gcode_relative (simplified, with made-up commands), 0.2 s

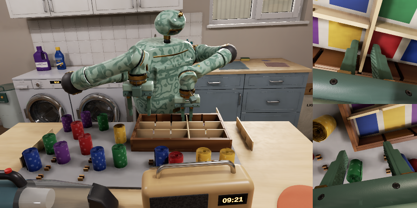R 364 -407 163, 1 -2 -100, 70 72 -1, 60. L 385 -164 53, 0 0 -100, -69 -72 0, 22. Base. Camera 1014 -837 504, -73 58 -37, 63 77 -4

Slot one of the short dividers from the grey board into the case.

T2 G91 G1 X0.1 Y0.3 Z0.9
